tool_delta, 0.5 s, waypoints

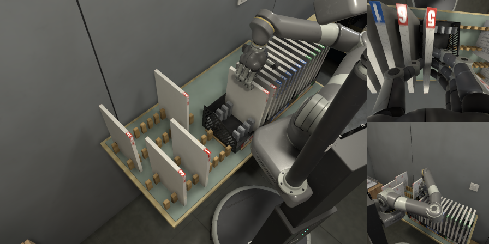R 266 945 885, -4 100 -4, -73 -6 -68, 10, tips 0 -18 175, 30 15 178, 0 15 178, -30 15 178. Base. Camera 1261, -1 82 58, 100 2 0

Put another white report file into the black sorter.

R500500502500500500503t500497500i500503500m500502500r500502500 B500500500
